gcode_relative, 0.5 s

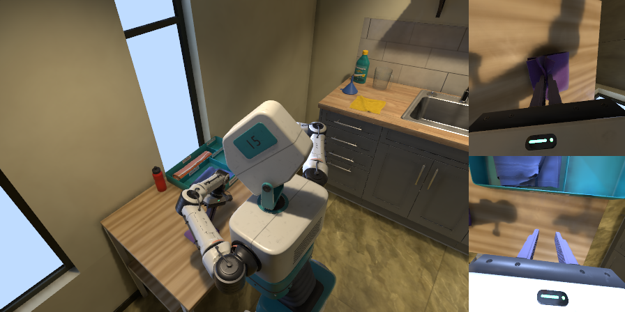R 443 -344 142, 0 5 -100, 0 -100 -5, 43. L 438 19 34, -1 54 -84, 0 84 54, 7. Base. Camera -289 524 1132, 55 -56 -62, -75 -66 -7

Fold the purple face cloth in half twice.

T2 G91 G1 X0.0 Y6.3 Z4.0 A0.2 B-0.6 C0.0 S23.0
